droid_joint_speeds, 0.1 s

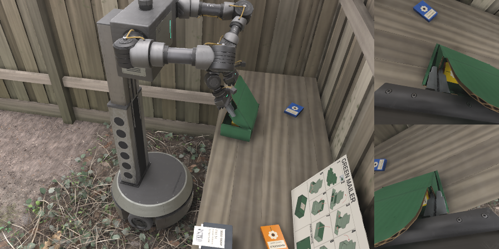R joints 93 -5 -125 111 -73 -39 36, 497 -47 951, 56 -1 -83, -10 -99 -6, 2. L joints 89 18 -121 121 -71 -50 19, 500 158 950, 56 -1 -83, 7 -100 6, 2. Torso joints 842. Base. Camera 628 -1322 1948, -21 73 -65, 96 28 1

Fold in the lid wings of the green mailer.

[0.08, 0.10, 0.05, 0.14, 0.07, 0.09, -0.28, 0.78, 0.00, -0.01, 0.00, 0.00, -0.01, 0.00, 0.02, 1.00, 0.000, 0.000, 0.000, 0.00]
